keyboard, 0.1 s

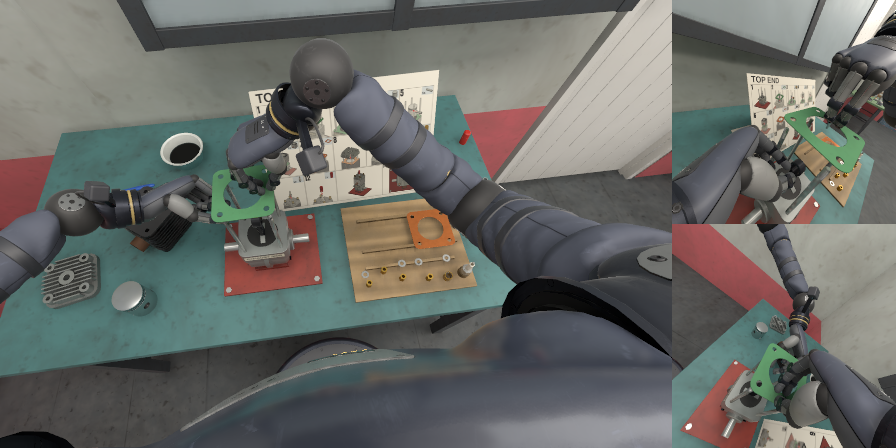R -118 444 296, 0 100 1, -100 1 -9, 3, tips 14 38 123, 22 54 124, 6 58 124, -10 42 56, -22 41 51. L -209 528 288, 79 56 -24, -29 0 -96, 0, tips 15 -37 124, 16 -56 125, 6 -44 74, -10 -40 66, -21 -39 60. Base. Head -16 63. Camera 733, 0 89 45, 100 0 0

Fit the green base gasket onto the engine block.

R> f2 x3
